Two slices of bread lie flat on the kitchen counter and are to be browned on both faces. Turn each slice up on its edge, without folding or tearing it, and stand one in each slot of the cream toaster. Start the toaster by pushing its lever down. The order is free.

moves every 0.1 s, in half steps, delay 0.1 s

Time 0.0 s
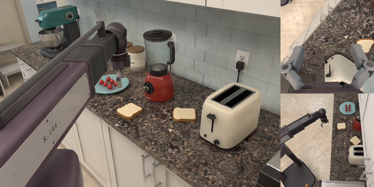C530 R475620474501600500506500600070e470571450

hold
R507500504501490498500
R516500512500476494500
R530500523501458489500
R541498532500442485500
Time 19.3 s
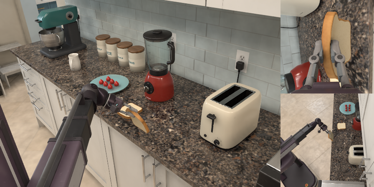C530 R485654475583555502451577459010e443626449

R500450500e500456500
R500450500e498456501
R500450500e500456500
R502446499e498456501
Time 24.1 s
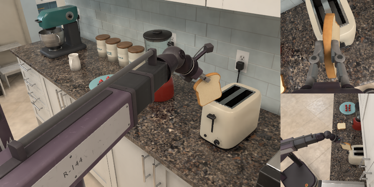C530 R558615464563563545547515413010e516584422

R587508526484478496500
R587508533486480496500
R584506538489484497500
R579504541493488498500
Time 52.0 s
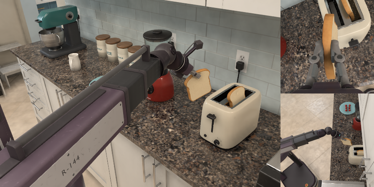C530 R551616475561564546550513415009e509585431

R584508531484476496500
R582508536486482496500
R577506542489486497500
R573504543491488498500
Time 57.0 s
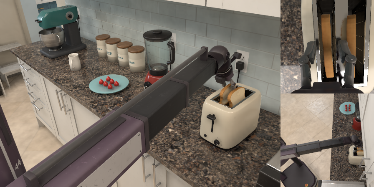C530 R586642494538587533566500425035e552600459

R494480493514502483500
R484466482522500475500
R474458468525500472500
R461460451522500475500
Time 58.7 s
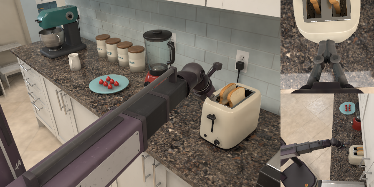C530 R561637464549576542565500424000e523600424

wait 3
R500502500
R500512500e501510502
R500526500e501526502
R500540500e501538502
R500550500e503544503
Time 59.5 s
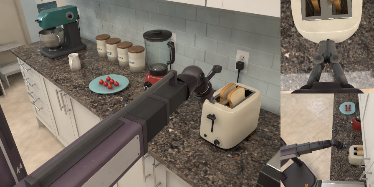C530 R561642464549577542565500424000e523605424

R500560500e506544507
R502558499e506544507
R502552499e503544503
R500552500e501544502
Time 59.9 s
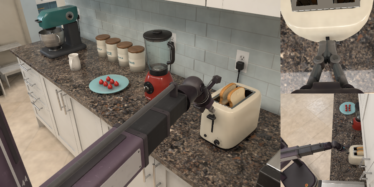C530 R562653464548578541565500424000e523615424

R500552500e501544502
R500552500e501544502
R500552500e501544502
R500552500e501544504
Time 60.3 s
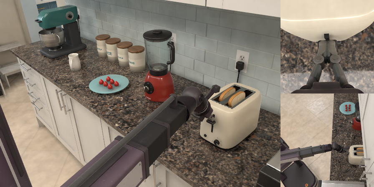C530 R561663464548578541565500424000e523625424

R500550500e501544502
R500542500e498544499
R500530500e498532499
R500512500500500500500e501512502
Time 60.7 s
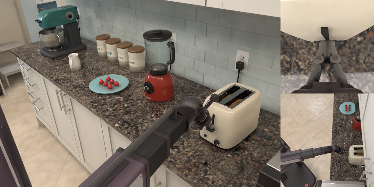C530 R561672464549576542565500424000e523634424

hold
hold
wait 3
R502502499
R502504499
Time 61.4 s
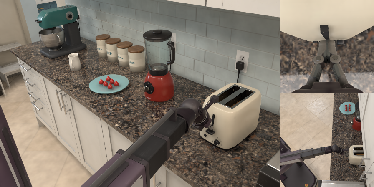C530 R562672464549577542565500424000e523634424

R500506500
R500506500
R500508500
R500508500
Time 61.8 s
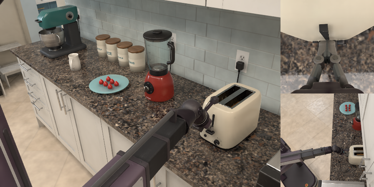C530 R562673464549577542565500424000e523636424

R500508500
R500500500
hold
hold
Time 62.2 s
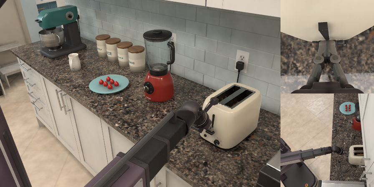C530 R562674464549577542565500424000e523636424

hold
hold
R499498498
R492492494505500494500
R483486484509500489540
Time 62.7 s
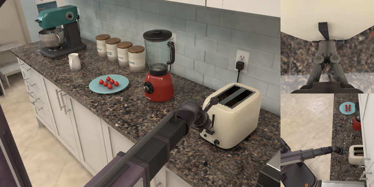C530 R561673464550575543565500424000e522636423

R466482470511500488540
R455480459511500488540
R447486453508500491540
R447492453505500494540
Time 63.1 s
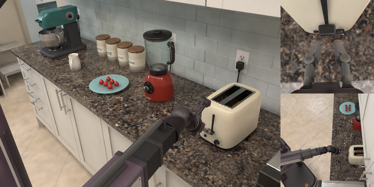C530 R552669456555568548565500424036e510636412

R460496462501500498535
R471498473
R486500488
hold
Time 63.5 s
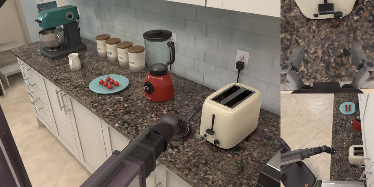C530 R545669450556567549565500424070e503636405

R500500500
R500500500
hold
hold
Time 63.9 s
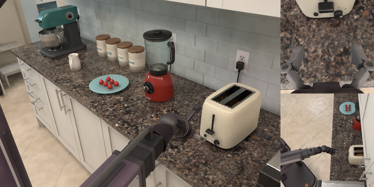C530 R545669450556567548565500424070e503636405

hold
hold
hold
hold
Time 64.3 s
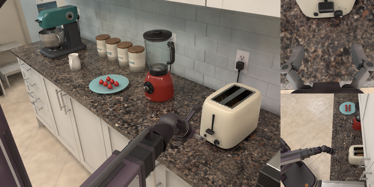C530 R545669450556567548565500424070e503636405

done
